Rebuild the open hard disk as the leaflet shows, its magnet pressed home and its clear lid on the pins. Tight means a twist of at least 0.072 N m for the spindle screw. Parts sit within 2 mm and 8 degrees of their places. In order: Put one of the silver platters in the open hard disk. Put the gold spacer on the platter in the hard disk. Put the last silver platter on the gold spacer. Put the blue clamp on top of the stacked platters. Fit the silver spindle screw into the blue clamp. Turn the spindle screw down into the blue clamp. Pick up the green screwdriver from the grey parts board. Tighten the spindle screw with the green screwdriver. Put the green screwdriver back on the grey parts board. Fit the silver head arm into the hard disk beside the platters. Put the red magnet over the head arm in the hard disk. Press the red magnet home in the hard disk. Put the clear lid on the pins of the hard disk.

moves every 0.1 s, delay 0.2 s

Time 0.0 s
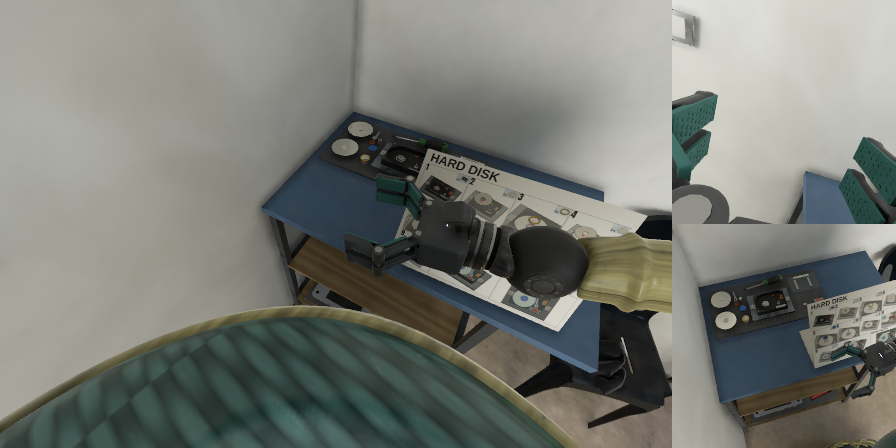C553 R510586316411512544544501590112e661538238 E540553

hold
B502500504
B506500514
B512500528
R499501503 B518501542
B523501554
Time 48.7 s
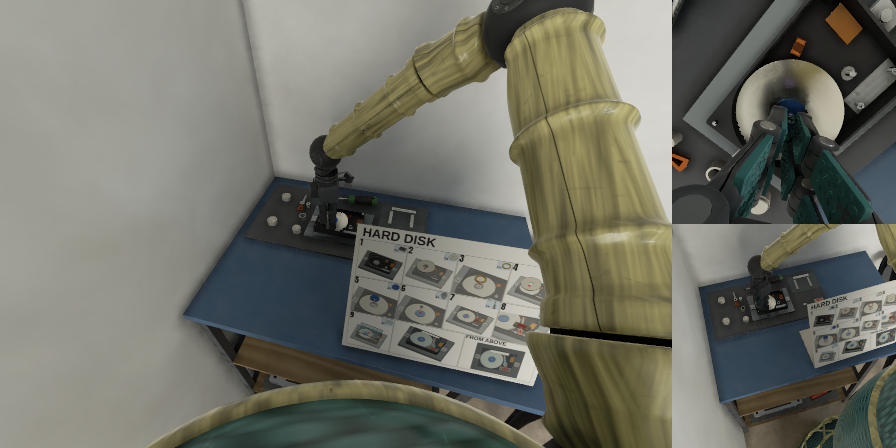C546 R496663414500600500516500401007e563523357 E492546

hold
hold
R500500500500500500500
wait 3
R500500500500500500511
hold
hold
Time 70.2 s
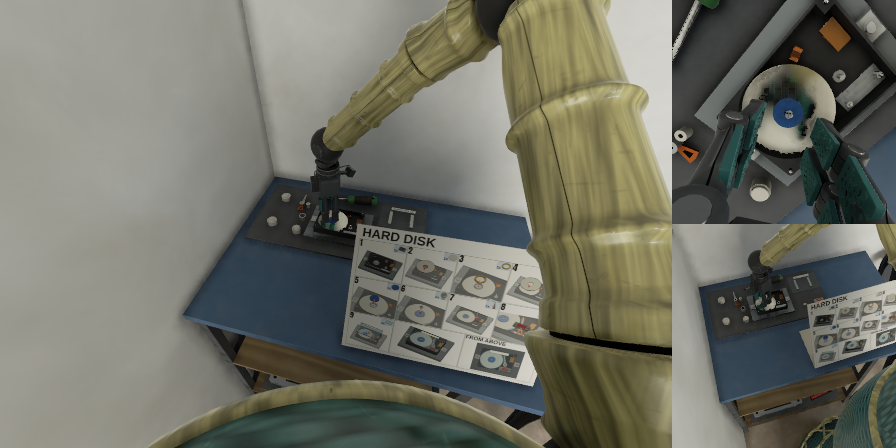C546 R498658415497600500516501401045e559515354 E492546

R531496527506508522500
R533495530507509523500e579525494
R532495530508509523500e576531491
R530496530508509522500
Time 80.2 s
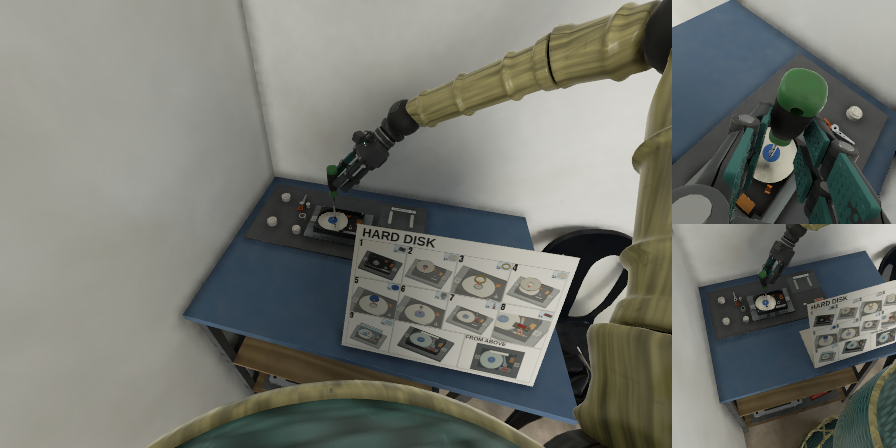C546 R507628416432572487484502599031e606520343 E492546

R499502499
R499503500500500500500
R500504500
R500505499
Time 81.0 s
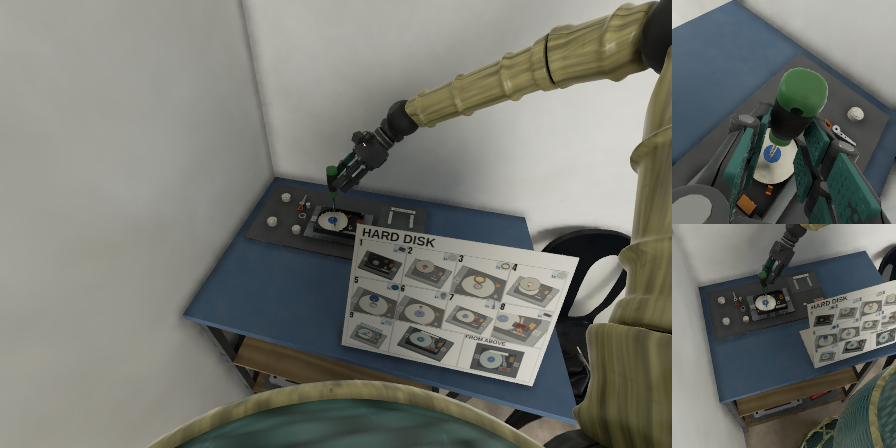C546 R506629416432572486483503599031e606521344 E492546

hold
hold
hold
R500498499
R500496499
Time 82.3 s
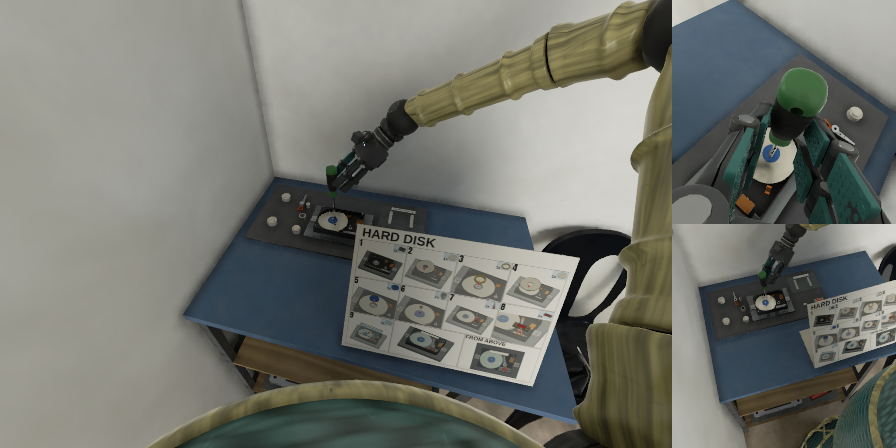C546 R506629416432572487483502599031e606521344 E492546

hold
R500500499
hold
hold
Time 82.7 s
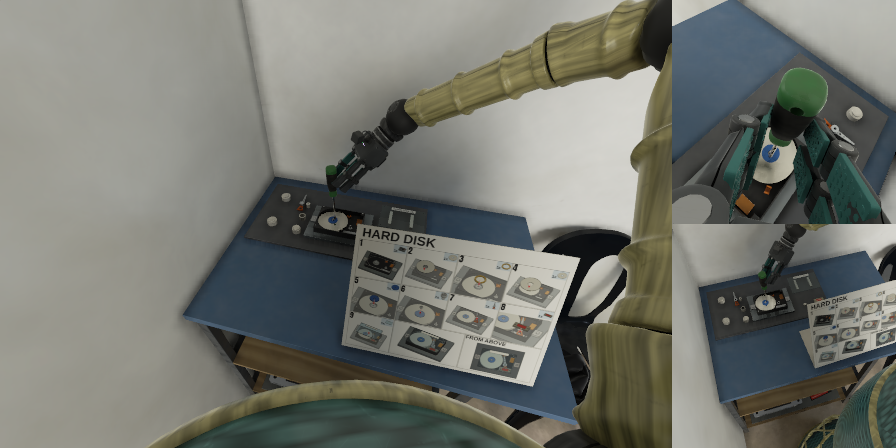C546 R506629416432573487483502599031e605520343 E492546

R500502497500511500500
R500504495500522500500
R500505493500527500500
R499505493499527500500
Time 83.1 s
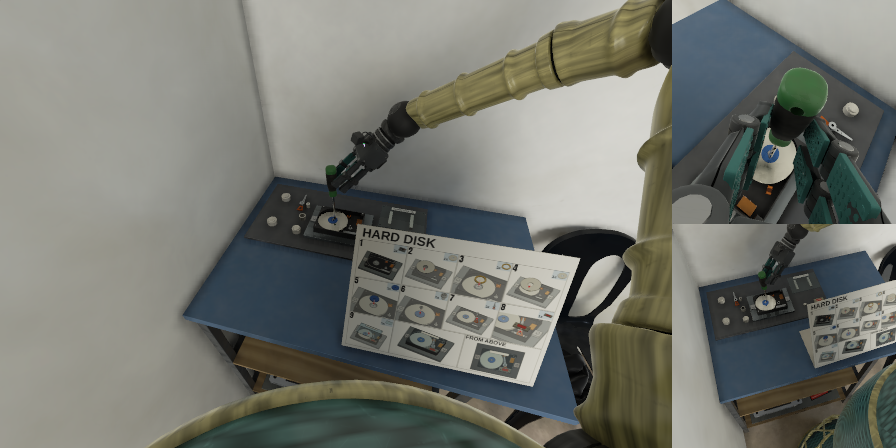C546 R506629415431572495494501600031e606519342 E492546

R499505494498527499500
R499505494497527499500
R498505494497527499500
R497505494497527499500
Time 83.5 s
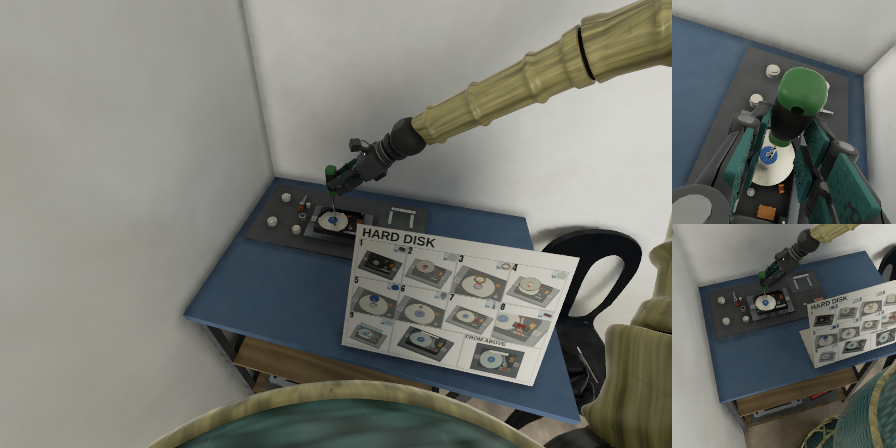C546 R506629413435571527538500593031e609510335 E492546

R497505494497527500500
R496505494497527500500
R496505495497526500500e466482503
R495505496497526500500e460482504
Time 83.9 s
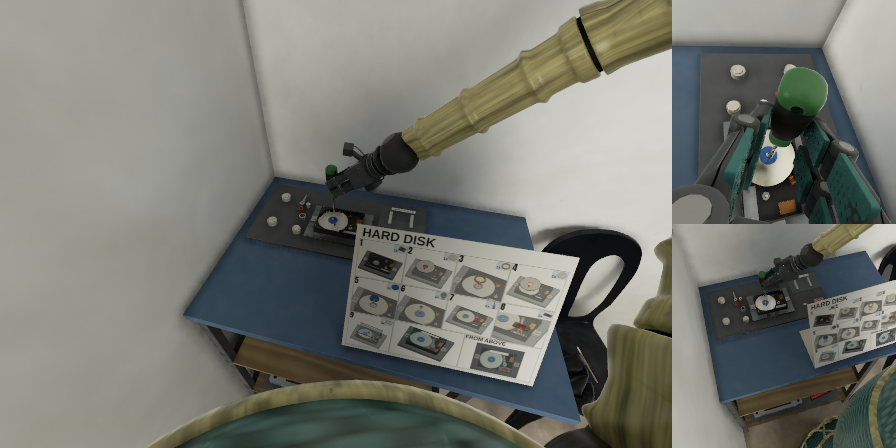C546 R504629411450570551571500570031e603503334 E492546

R494506496497527500500e457485505
R494506496497527501500e456488506
R494506497497527502500
R494506497497527502500
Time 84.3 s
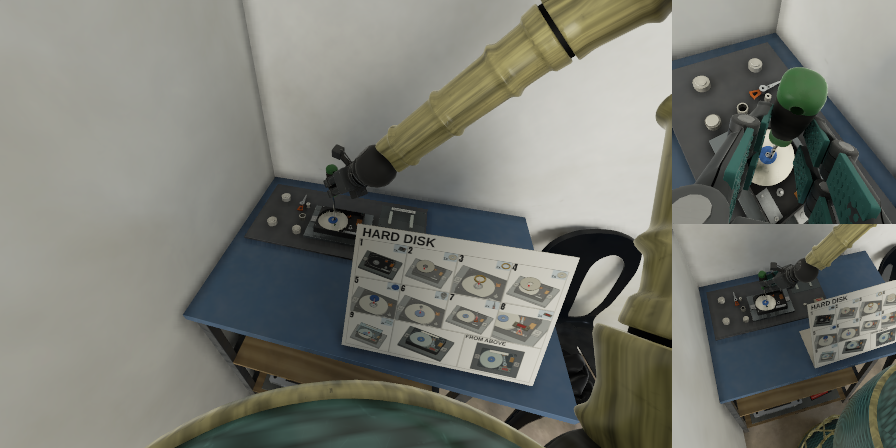C546 R503629410473570566593500537031e587496336 E492546

R493506498497527502500
R493506499498527502500
R493506500498527502500e454500505
R493506501498526503500e459503505
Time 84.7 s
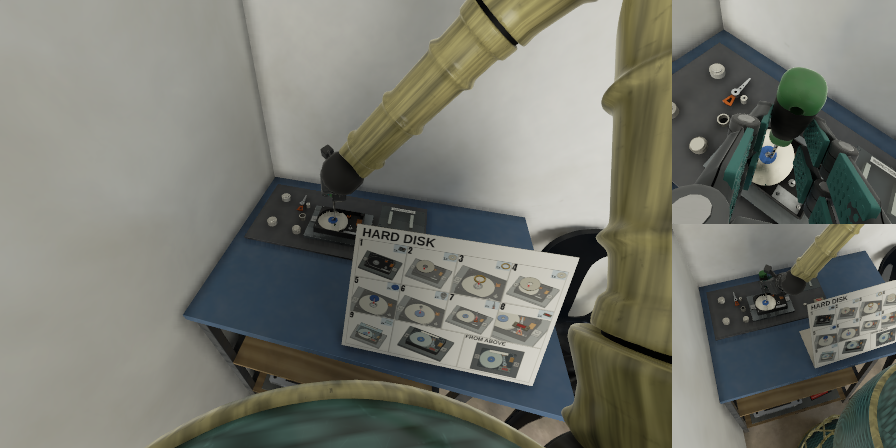C546 R500629409501570571600500498031e565493338 E492546

R493507502499526503500
R494507502499527503500
R494506503499527503500
R494506504500526504500
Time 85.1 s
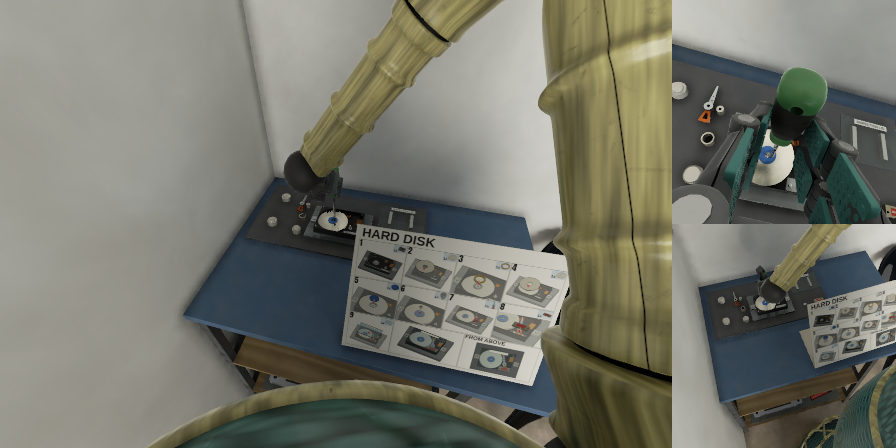C546 R498629410529570565591500459031e547493339 E492546

R495506505500526504500
R495506505500527504500
R495506505501527503500
R495506505501525503500
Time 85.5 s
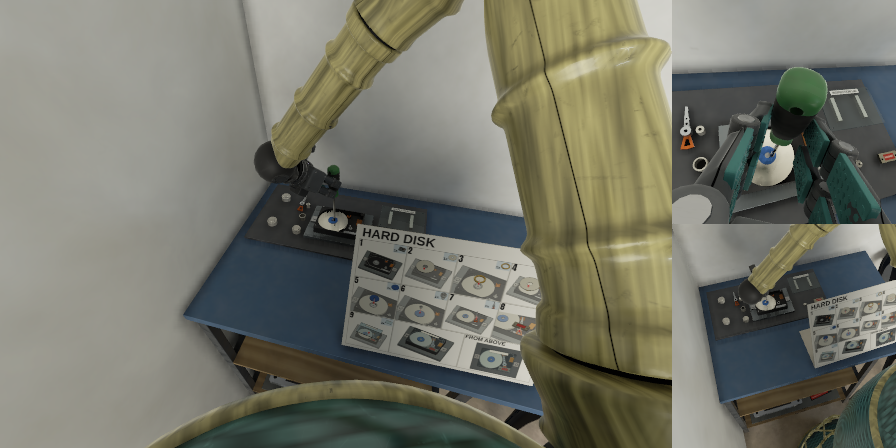C546 R496629411552570549568501427031e536499343 E492546

R497506504501515503500
R499506502501505504500
R500506501
hold
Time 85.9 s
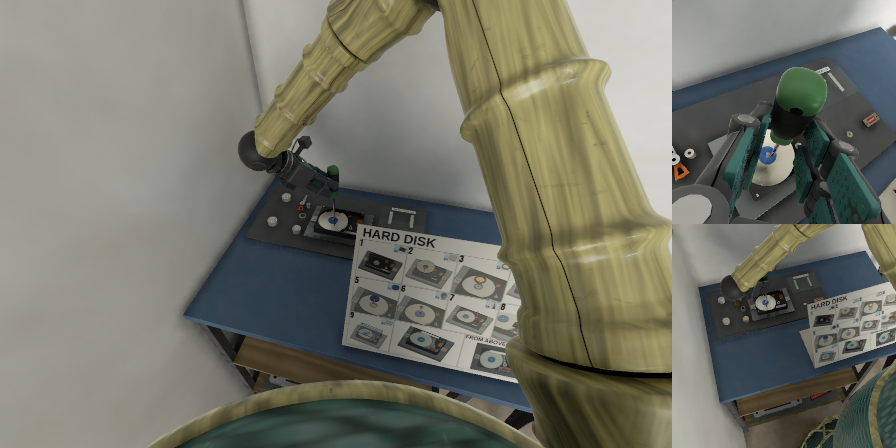C546 R495629412562570536549501413031e532504345 E492546

hold
R500503501500495503500
R501500500501488503500
R504499498500472503500
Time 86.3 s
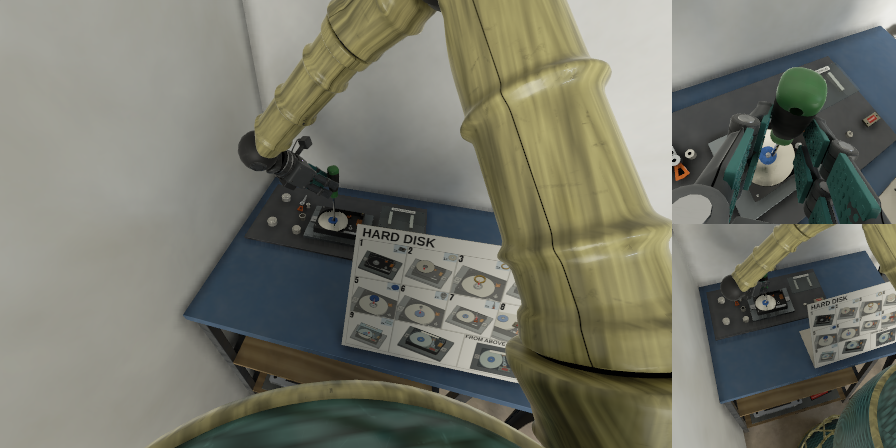C546 R495629411561570538551501414031e532504345 E492546

R507499496500458503500
R509499495500451502500
R509499495499450500500
R509500497499450499500
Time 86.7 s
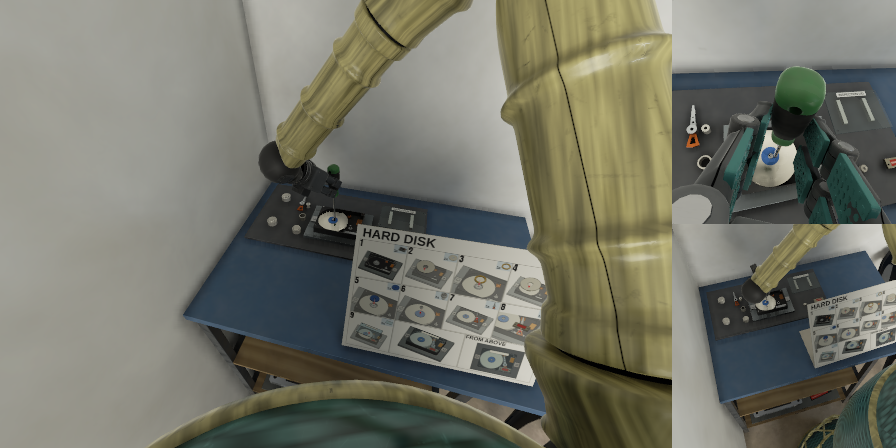C546 R497629410531571563588503453031e547494340 E492546

R510500498500450500500
R511500500500450500500
R511500502500453500500
R508503503500469500500
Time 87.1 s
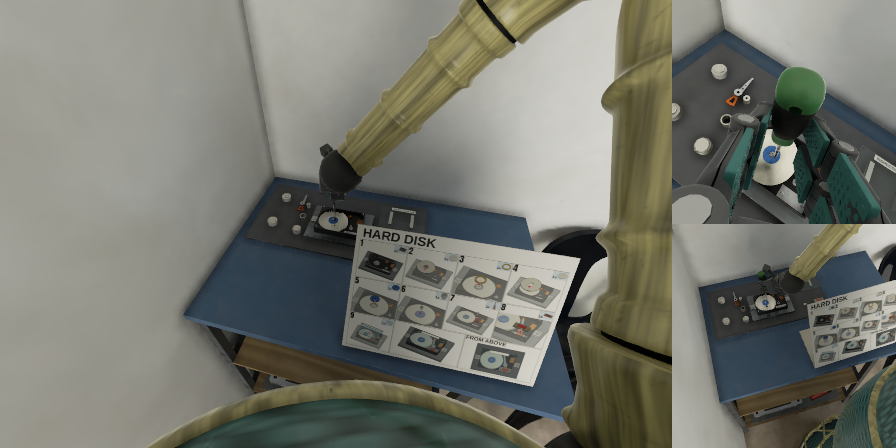C546 R501629409481571567597502525031e580494336 E492546

R504505503500486500500
R499505502499496500500
hold
hold
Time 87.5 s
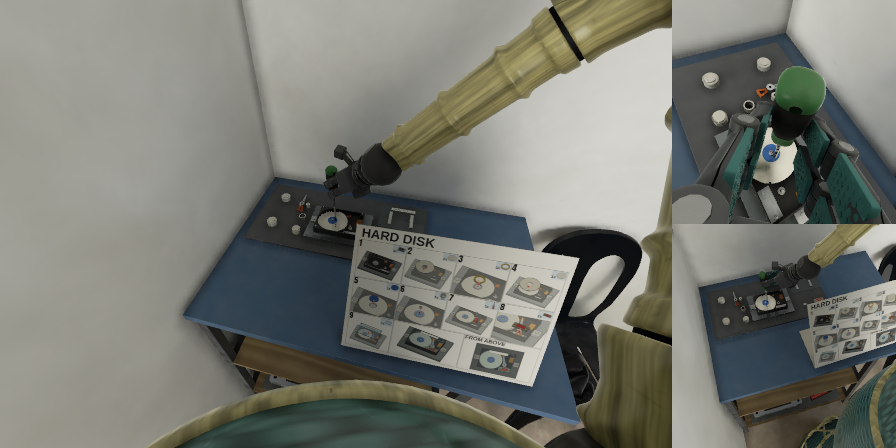C546 R503629409462571559585501553031e595499335 E492546

hold
R498505501499512500500e480496504
R496505500499523500500e462491506
R493505499498528500500e451489507
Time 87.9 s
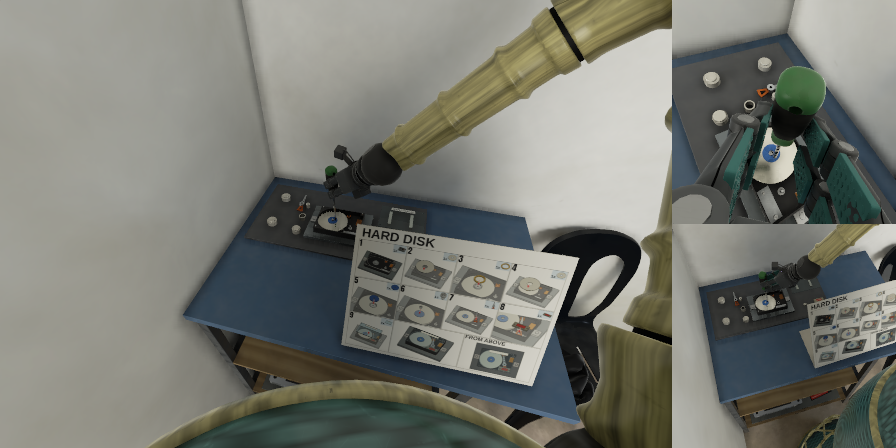C546 R503629409465571562588502548031e592498335 E492546

R492505500498528501500e450492507
R494505500498528501500
R495506501499528501500
R495506502499528501500
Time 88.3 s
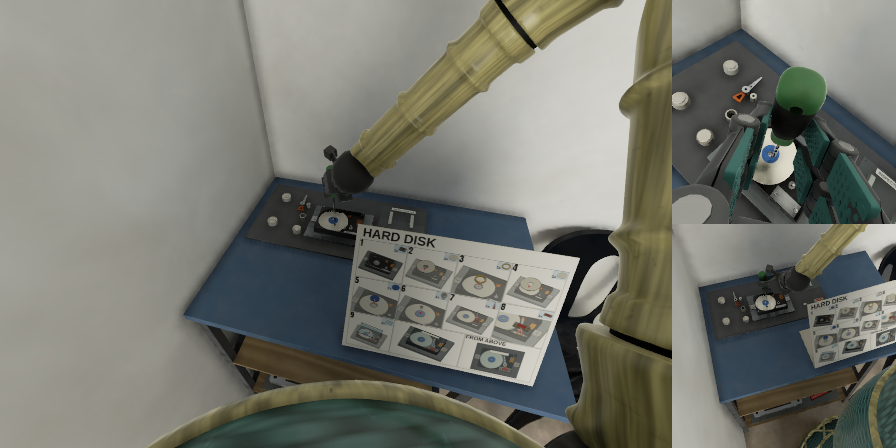C546 R500629409492571570599501510031e572493337 E492546

R494506502499528501500
R494506503499528502500
R495506503500528503500
R495506504500528503500
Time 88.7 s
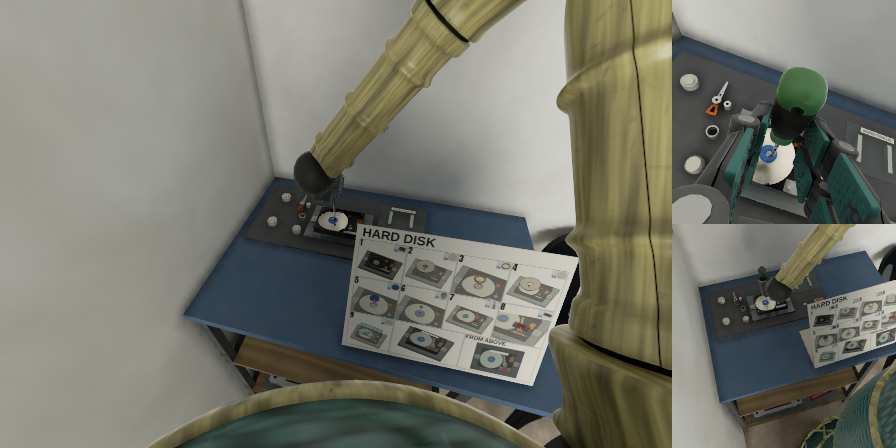C546 R498629409521570568595500470031e553493339 E492546

R495506505500528503500e472514509
R494506505500527503500
R494506505501527503500
R495506505501527503500
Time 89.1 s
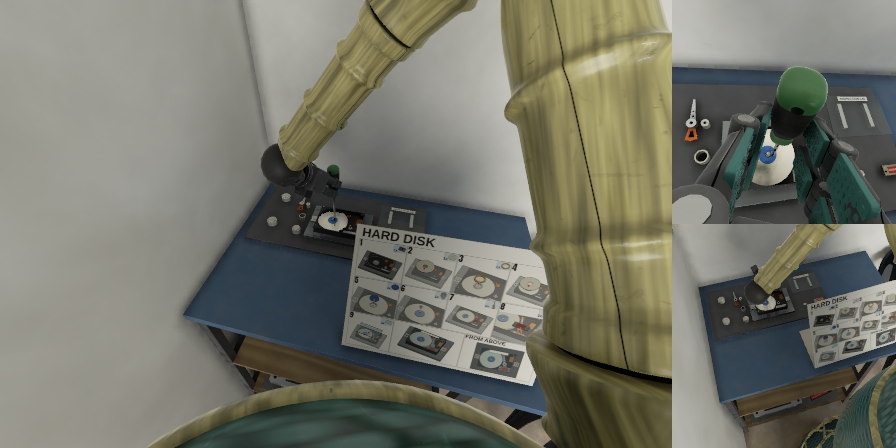C546 R496629410546570554576501435031e540498342 E492546

R496505505501526503500
R497505503501516503500
hold
hold
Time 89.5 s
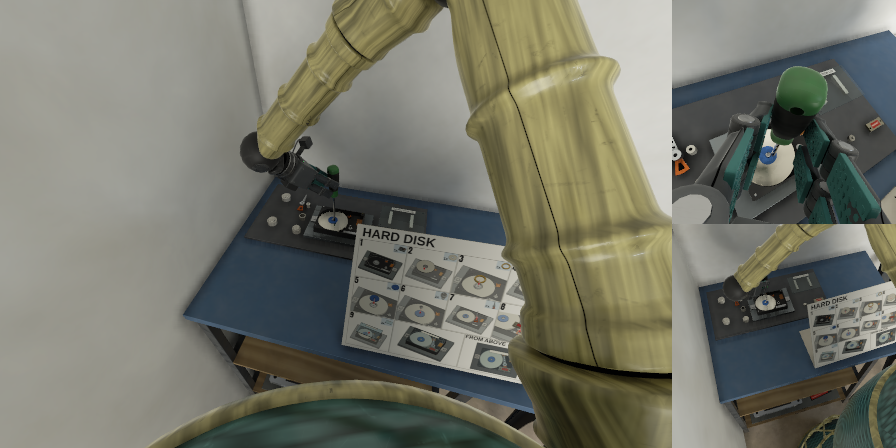C546 R495629412562570536550500414031e532504345 E492546

hold
R499505502
R499504501501499503500
R500501500501494503500
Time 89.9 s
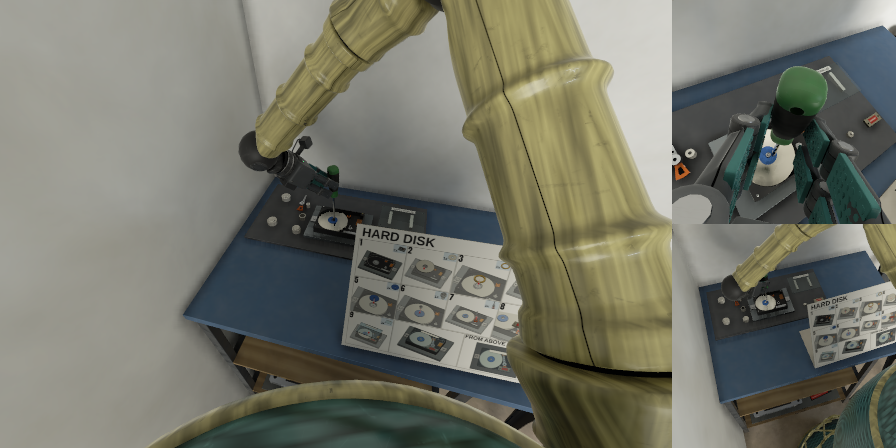C546 R495629412562570536550501413031e532504346 E492546

R502499499501484503500
R505499497500468503500
R507499495500456502500
R508499494500451500500
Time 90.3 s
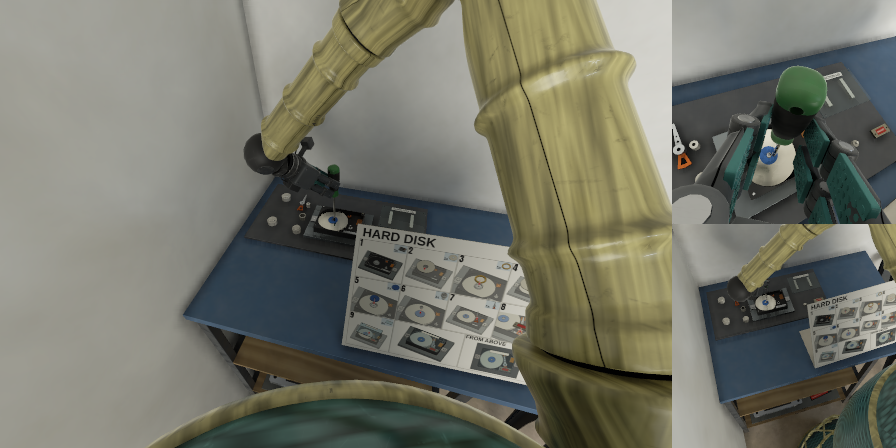C546 R496629411549571551570502429031e539499342 E492546

R509499496500451499500
R509499498499451500500
R510499500499450500500
R511499502500450500500
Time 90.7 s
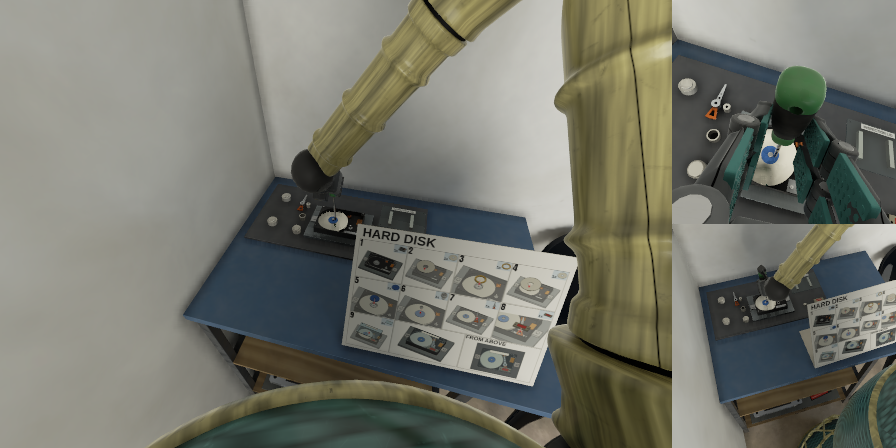C546 R500629409503571570600502494031e565492337 E492546

R510501503500456500500
R507504503500474500500
R502505503501489500500
R499504503
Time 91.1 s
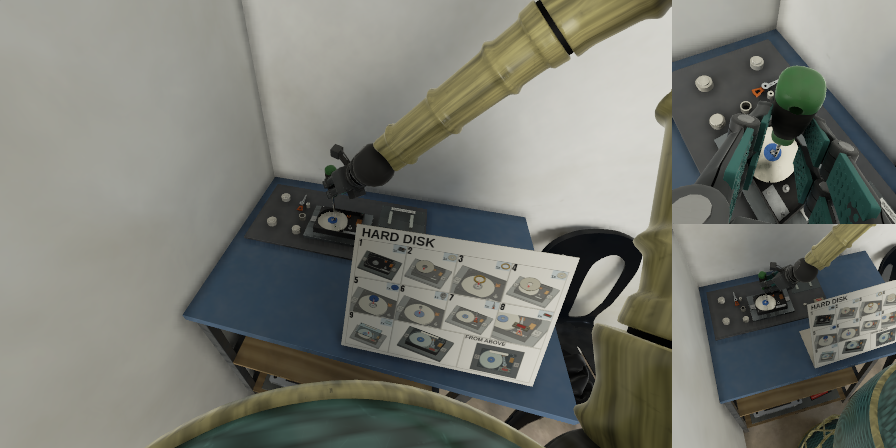C546 R503629409463572559586502550031e593498334 E492546

hold
R500504504
R500504503499501500500
R500504503
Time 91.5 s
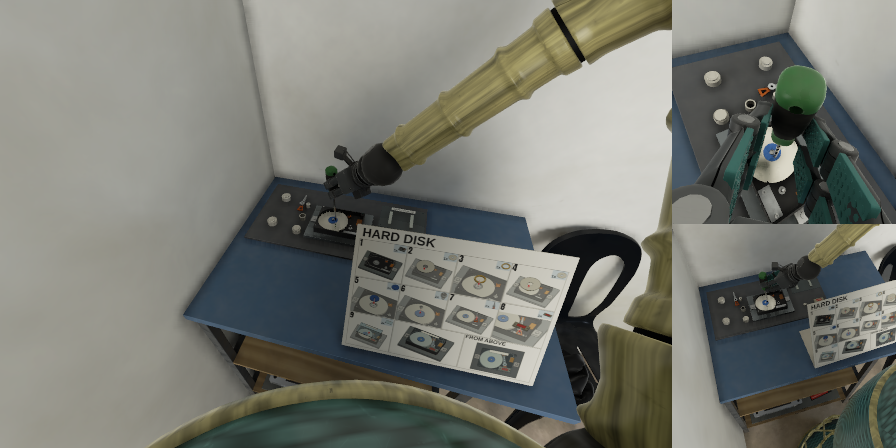C546 R503629409462571559585501553031e596499334 E492546

hold
R499504503499505500500e487497503
R497504502499515500500e472493505
R495504501499524500500
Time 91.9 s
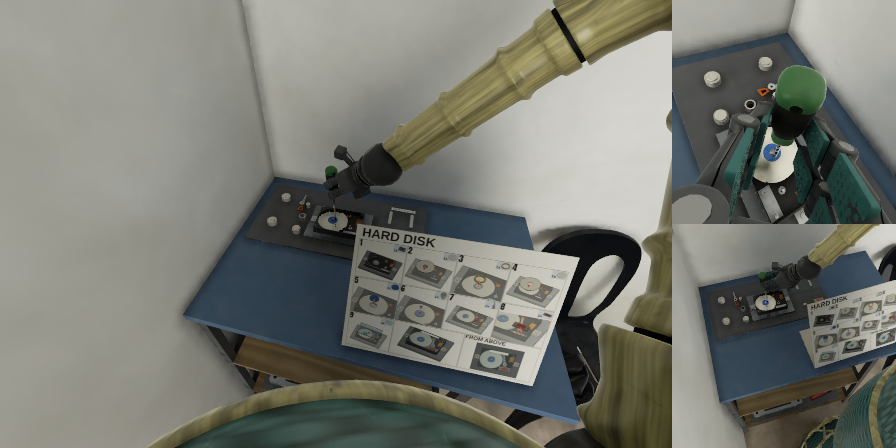C546 R503629409462571559585502552031e596500334 E492546

R493505501499528500500
R494505501499528501500
R495505502499528501500e450495506
R495505502498528501500e449496505
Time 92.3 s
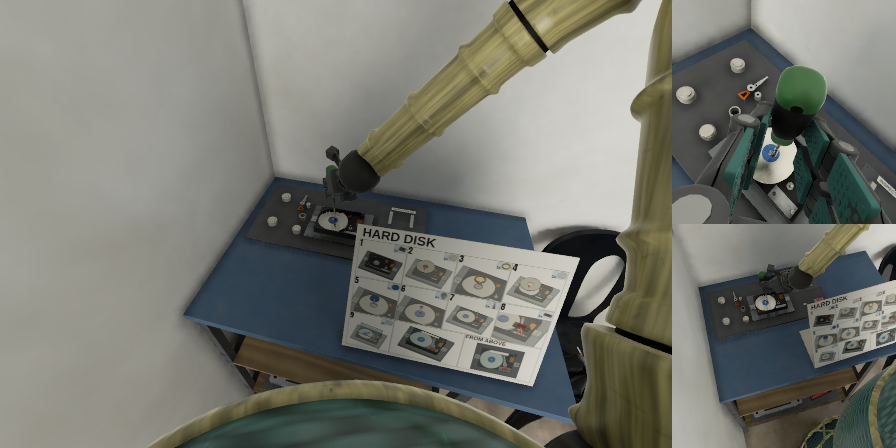C546 R501629408487570570599501517031e578495337 E492546

R494505502499528501500
R493505503499528501500
R494505504499528502500
R495505504499528502500
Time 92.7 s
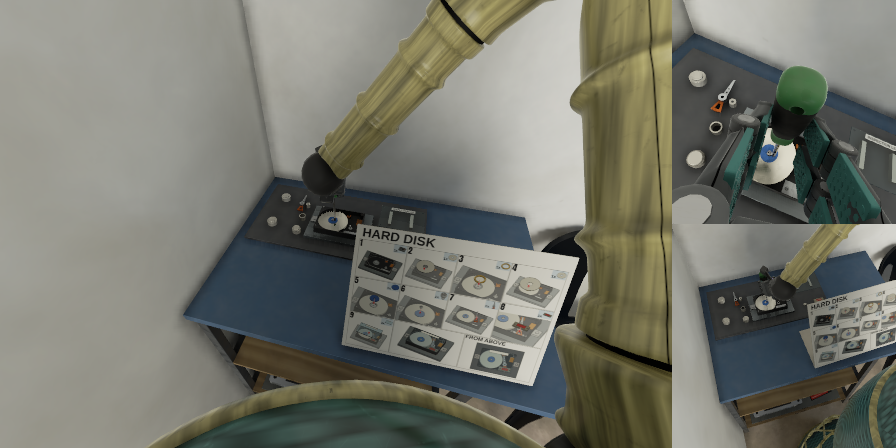C546 R499629409515570569597501477031e557493339 E492546

R494505504500528502500
R494505504501528502500
R495505505501528503500
R495505506501528503500
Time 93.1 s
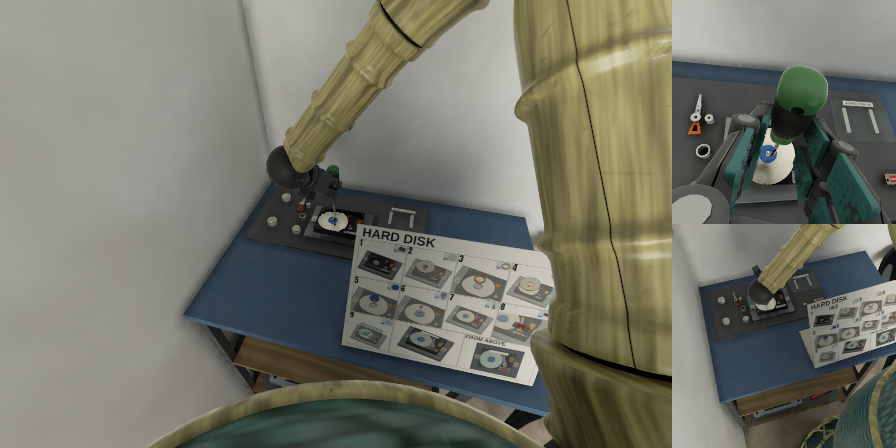C546 R497629410542570558580501441031e543497342 E492546

R495505506501527503500
R495505505501523502500
R497505503501513502500
hold
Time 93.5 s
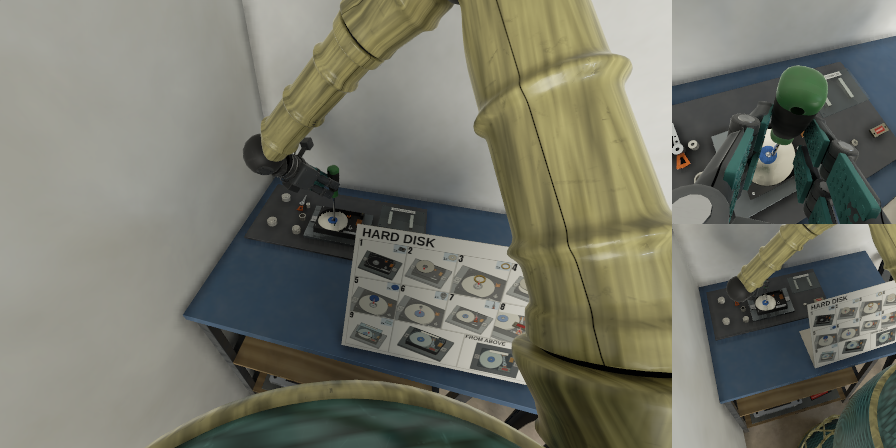C546 R495629412560570538553501415031e534504346 E492546

hold
hold
hold
R499501501501496503500
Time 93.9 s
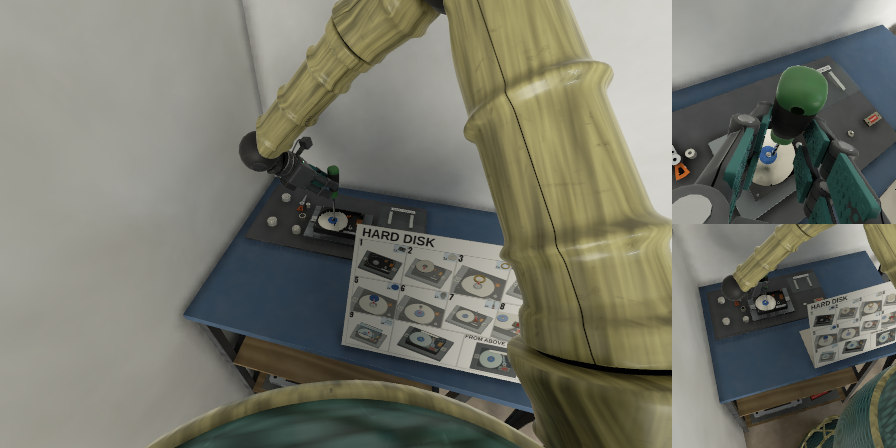C546 R495629412561570536550502413031e533505346 E492546

R501499500501488503500
R504498498500473503500
R506498495501459502500
R508498494501451500500
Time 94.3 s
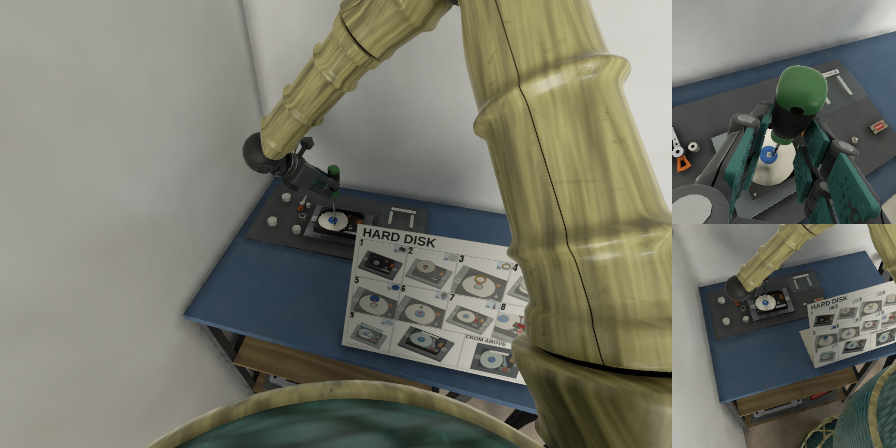C546 R496629411551571548566502425031e539501344 E492546

R508499495500450499500
R509500498499450500500
R511500500499451500500
R511499502500450500500e584510491
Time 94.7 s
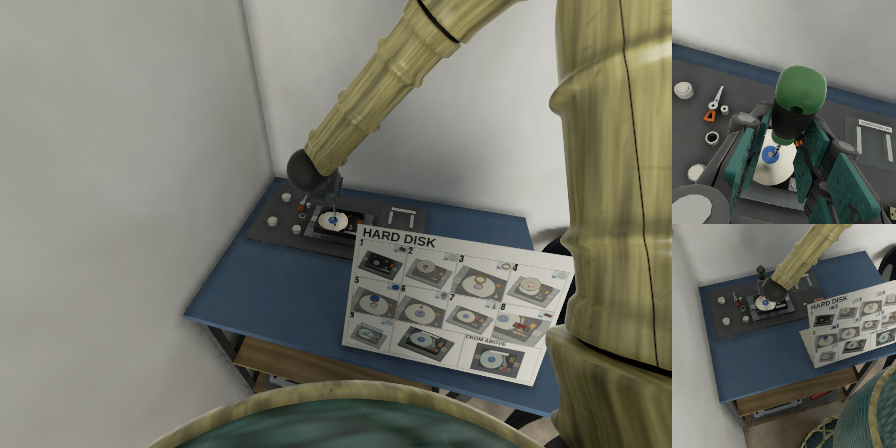C546 R499629409506571570599502488031e563493338 E492546

R510499503500452500500e577515491
R507502503500469500500e551516496
R504505504500486500500
R500505504501496499500
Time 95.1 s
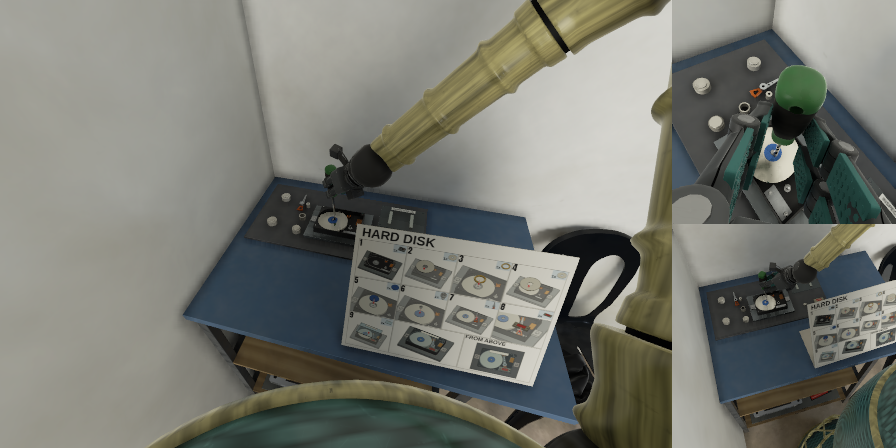C546 R503629409464572560587503549031e592498334 E492546

hold
hold
hold
R498504503499512500500
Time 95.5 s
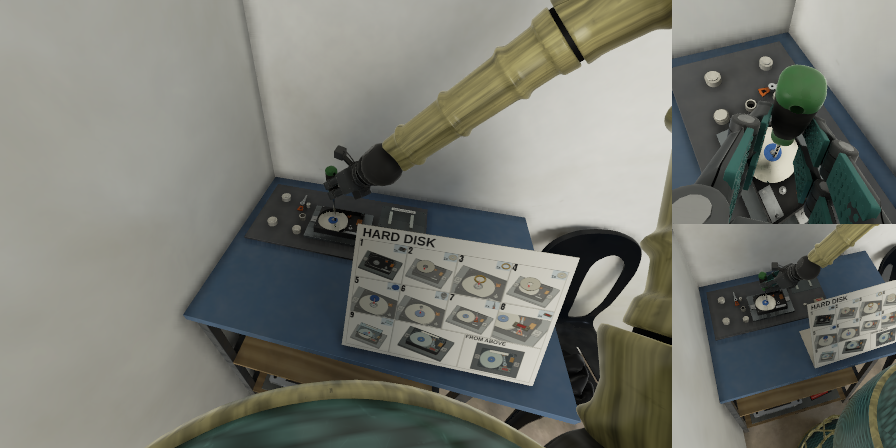C546 R503630409462571559585502553031e595499335 E492546

R496504501499523500500
R493504500500528499500
R493504500499529500500
R494504501499528500500e448493506
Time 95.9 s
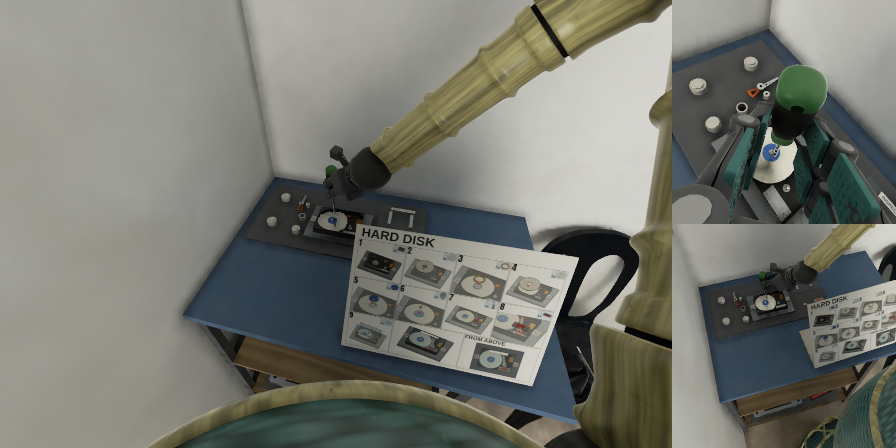C546 R502630409478571567595502530031e585497336 E492546

R495504502499528501500e449495505
R494504502499528501500
R494504503499528501500
R495504503500528501500
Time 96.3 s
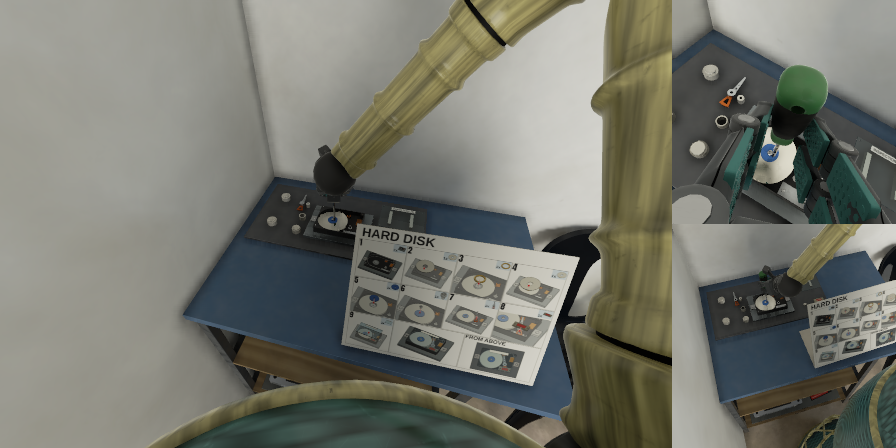C546 R500629409506571570599502490031e564493339 E492546

R495504503500528501500
R494504504500528501500
R494504505500528502500
R495504505501527502500
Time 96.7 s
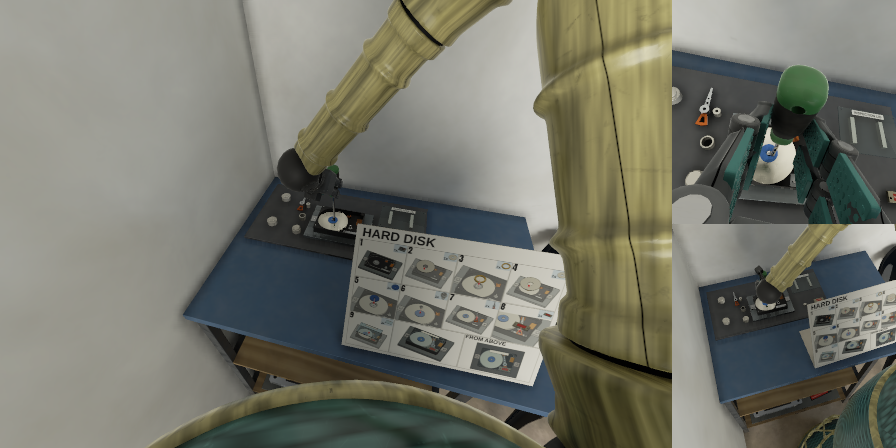C546 R497629409533571562587501451031e548496341 E492546

R495504505501527502500
R495504505501528502500
R495504505501526502500
R497504504501516502500
